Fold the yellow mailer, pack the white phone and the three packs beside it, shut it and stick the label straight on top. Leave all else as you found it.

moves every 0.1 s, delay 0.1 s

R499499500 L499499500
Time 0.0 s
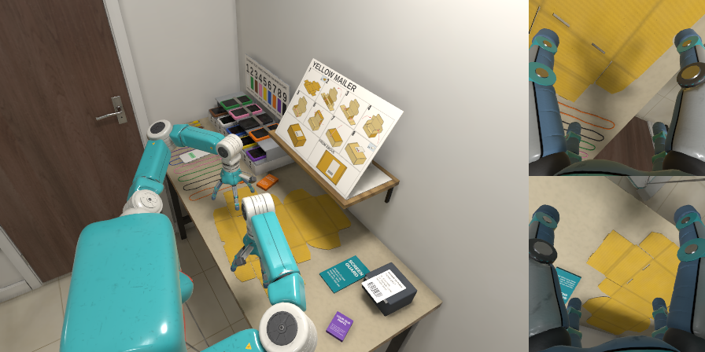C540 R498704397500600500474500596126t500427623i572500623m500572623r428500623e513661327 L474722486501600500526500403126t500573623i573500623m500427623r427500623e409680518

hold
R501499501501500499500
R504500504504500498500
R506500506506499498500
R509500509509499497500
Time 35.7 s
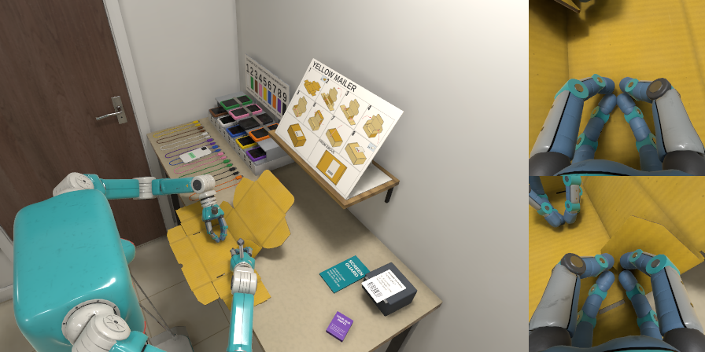C540 R481753440490550586574561474012t500487623i514500623m500512623r487500623e478734323 L460757461529570435455450426009t500513624i512500623m500491621r491500621e378742515

Rm500502501 L498507498m500482507r481500507
R502499498500497500500 Lm500481507r481500507
R505496492499489500500 Lm500481507r480500507
R508494487499481499500 Lm500481506r480500506
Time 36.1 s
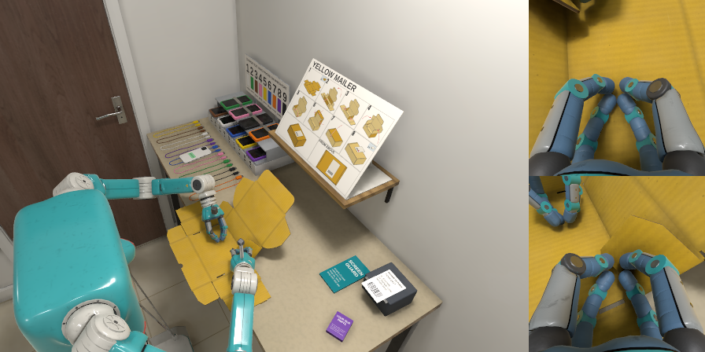C540 R481753440486550586575561476012t500487623i513500623m500512623r487500623e479732322 L460757461529570435455450426010t500513624i512500623m500490622r490500622e378742515

R509492485500477499500 Lm500480506r479500506
R507492487501479500500m500500501
R503494493501488501500m500499500 Lm500479506r479500506
R500498498500496500500i501500500 Lr478500506
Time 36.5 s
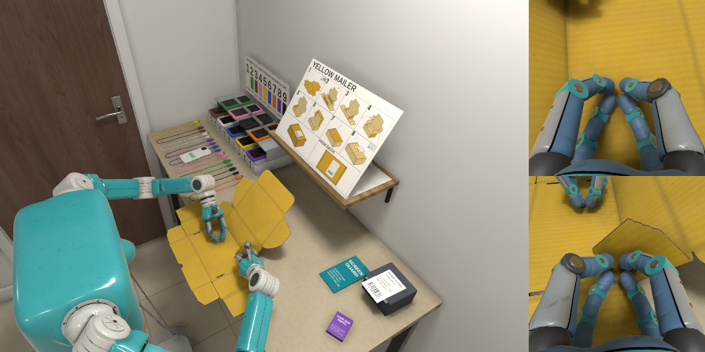C540 R484750434462550578579561499014t500487623i512500623m500514624r487500623e481730323 L460757461529570435455450426010t500513624i512500623m500489623r489500622e378742515

Lm500478506
Lr477500506
Lm500478506
Lr477500506
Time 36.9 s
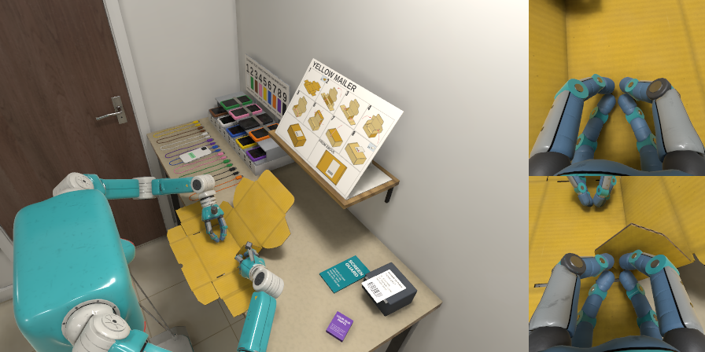C540 R483750433461550577579561500013t500487623i513500623m500513624r487500623e481730324 L460756461529570435455450426011t500513624i512500623m500489623r489500622e378742515

R500498500 L499509499m500478506
Lm500477506
Lr476500507
R500499500
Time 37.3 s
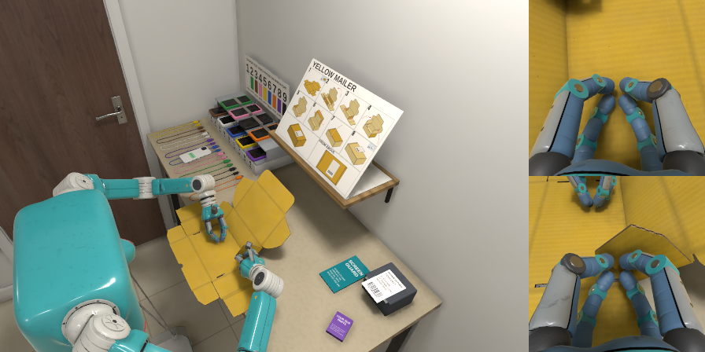C540 R483750433461550577579561500013t500487623i513500623m500513624r487500623e481729324 L460756461529570435455450426012t500513624i512500623m500488623r488500623e378742515

Lm500477506
R500499499 Lr476500506
R498498484500501500500
R496495463501503501500
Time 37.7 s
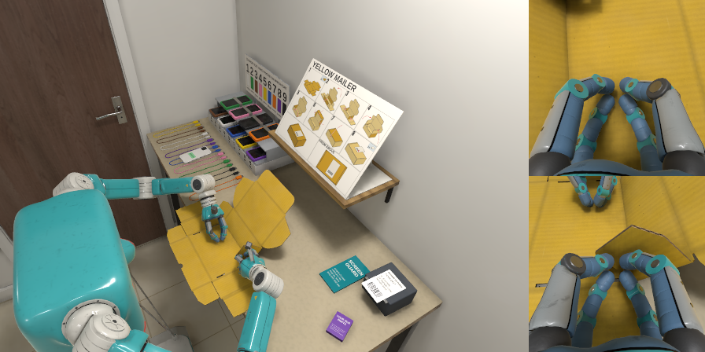C540 R483749431462550577579561500013t500487623i513500623m500513624r487500623e480729321 L460756461529570435454450426012t500513624i512500623m500487623r488500623e378742515

R490492452504506502500 Lm500477506
R481490452508509502500 Lr476500506
R472490456511511503500
R467490459513512504500
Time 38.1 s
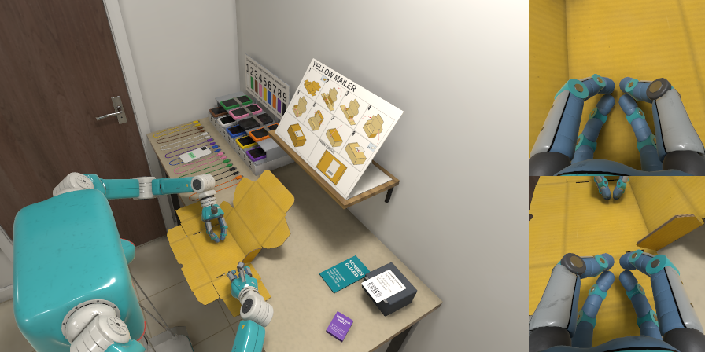C540 R476746411471540587577564496013t500487623i513500623m500513624r487500623e469728296 L460756461529570435454450426013t500513624i512500623m500487623r488500623e378742515

R464494467514511505500
R460499476514510504500 Lr476500506
R457507487512508503500
R454513497511506502500
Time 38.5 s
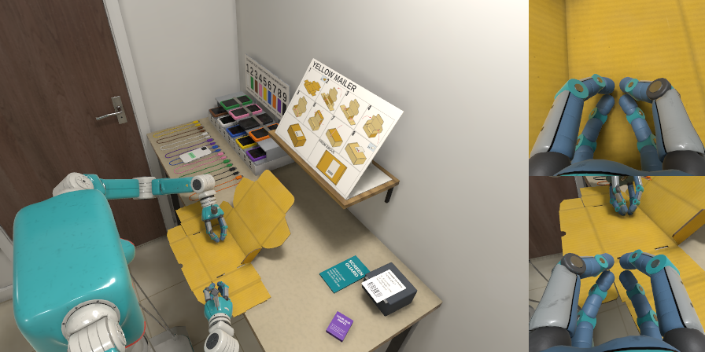C540 R459745400483521596573568498013t500487623i513500623m500513624r487500623e449732279 L460756461529570435454450426013t500513624i512500623m500487623r487500623e378742515

R452518504510505502500 Lr476500506
R451520508509505502500
R455521512508505501500
R458522517507505501500e452539514
